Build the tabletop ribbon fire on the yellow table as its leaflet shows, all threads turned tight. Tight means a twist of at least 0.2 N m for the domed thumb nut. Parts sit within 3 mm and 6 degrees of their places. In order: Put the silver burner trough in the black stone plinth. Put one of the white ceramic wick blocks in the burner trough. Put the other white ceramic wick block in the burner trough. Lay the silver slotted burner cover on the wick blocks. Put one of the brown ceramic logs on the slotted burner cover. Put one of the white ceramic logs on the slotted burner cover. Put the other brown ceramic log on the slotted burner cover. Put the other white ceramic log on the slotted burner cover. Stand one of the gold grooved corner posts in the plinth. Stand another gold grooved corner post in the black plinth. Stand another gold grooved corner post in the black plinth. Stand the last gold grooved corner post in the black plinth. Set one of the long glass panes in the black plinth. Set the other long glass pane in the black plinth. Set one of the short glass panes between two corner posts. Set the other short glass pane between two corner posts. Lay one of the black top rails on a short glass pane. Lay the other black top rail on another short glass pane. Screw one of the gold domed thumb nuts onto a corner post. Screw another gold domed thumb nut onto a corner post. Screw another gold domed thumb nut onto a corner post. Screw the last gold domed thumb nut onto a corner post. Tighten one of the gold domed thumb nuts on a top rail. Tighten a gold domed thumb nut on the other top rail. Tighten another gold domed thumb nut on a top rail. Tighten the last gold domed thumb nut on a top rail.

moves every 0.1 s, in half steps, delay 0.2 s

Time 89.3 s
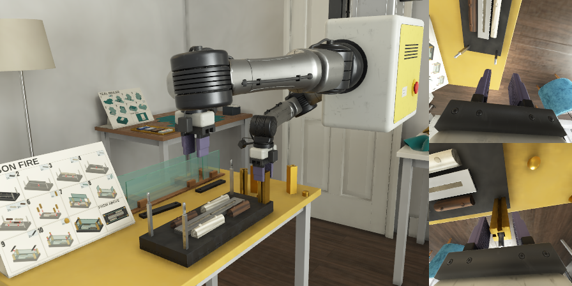C513 R536610578500600501562500578044e582553644 L482567504500600501579500438035e488513422

R509416516500502500500e499480507 L531520578500498500500e443496581
R521402528500506500500e512448534 L538524595500496500500
R541410552499514498500 L542526604500496500500
R558426575499520498500 L544530609500496500500
R572450589499524498500 L547530611500496500500
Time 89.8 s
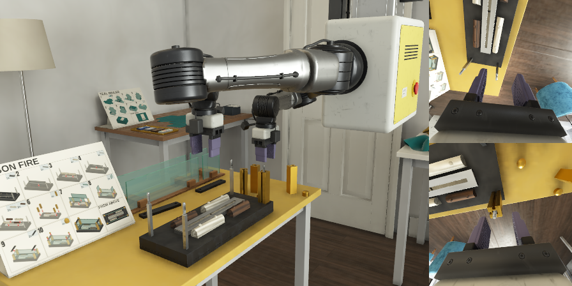C513 R542587586500600501568500574044e585542652 L491573527500600500580500440049e474512445

R578464593500524500500 L549530610500496500500
R577472595500524500500 L546528609502494499500
R578472597500526500500 L544528609e492522636
R578472597499526498500 L546530609500496500500e500516633
R578472597499526498500 L546530609500496500500
